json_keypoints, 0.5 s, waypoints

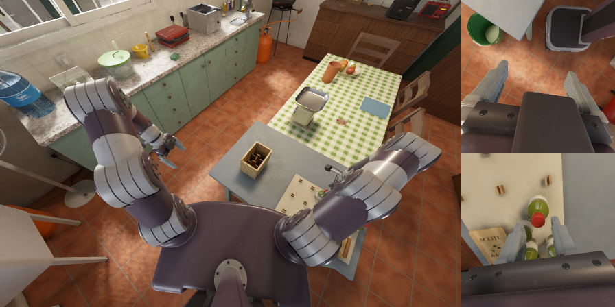R 335 -493 148, -1 0 -100, 86 -51 -1, 42. L 360 299 307, -5 -39 -92, -99 14 0, 94. Base. Camera 11 6 950, 52 6 -85, 11 -99 0
{"right": {"points": [336.8, -492.2, 268.0, 308.8, -476.9, 148.3, 361.7, -508.6, 147.7]}, "left": {"points": [366.7, 346.7, 416.8, 304.0, 307.2, 306.6, 416.9, 291.5, 306.9]}, "base": [0.0, 0.0, 0.000]}

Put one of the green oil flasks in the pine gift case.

{"right": {"points": [335.7, -492.4, 247.8, 308.6, -476.7, 127.9, 361.3, -508.8, 127.7]}, "left": {"points": [366.6, 347.1, 416.7, 303.9, 307.5, 306.5, 416.8, 291.9, 306.8]}}
